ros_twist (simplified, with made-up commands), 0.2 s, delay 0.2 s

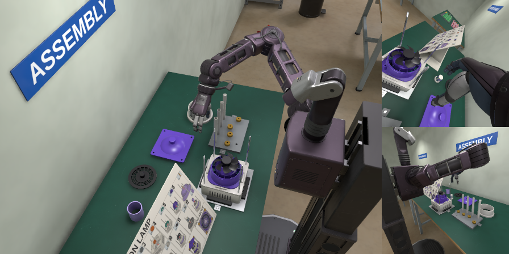R 414 -104 251, 0 1 -100, 14 99 1, 68, tips 12 -1 105, 20 79 105, 5 80 105, -8 34 55, -18 33 50. Base. Camera 169 662 1124, 24 -62 -74, -95 -32 -3

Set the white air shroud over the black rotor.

twist: {linear: {x: 0.080, y: -0.202, z: -0.060}, angular: {x: 0.00, y: -0.03, z: -0.19}}
gripper: {position: 0.068}
thumb: {thumb_x: 0.000, thumb_y: 0.000, thumb_z: 0.000}
index: {index_x: 0.000, index_y: 0.000, index_z: 0.000}
middle: {middle_x: 0.000, middle_y: 0.000, middle_z: 0.000}
ring: {ring_x: 0.000, ring_y: 0.000, ring_z: 0.000}
little: {little_x: 0.000, little_y: 0.000, little_z: 0.000}
cmd_vel: {linear: {x: 0.000, y: 0.000}, angular: {z: 0.00}}
